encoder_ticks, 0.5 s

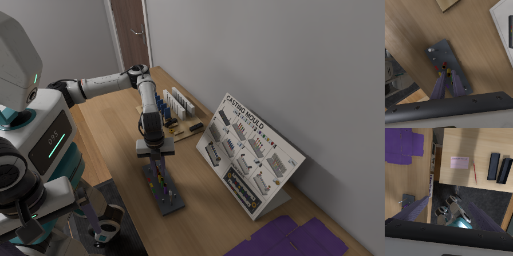R joints 144 62 -101 110 -52 115 -71, 320 -300 313, 0 0 -100, -82 -57 0, 128. L joints 95 26 -91 99 -85 90 -7, 439 75 76, 0 0 -100, 99 17 0, 19. Torso joints 331. Base. Camera 599 -490 822, -4 74 -67, 100 6 0
3682,2753,899,3296,1452,3358,1239,128,3133,2340,1011,3180,1082,3077,1974,19,331,0,0,2048

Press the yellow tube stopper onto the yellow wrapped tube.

3682,2753,899,3296,1452,3358,1239,128,3144,2438,1025,3169,1090,3104,1867,25,331,0,0,2048
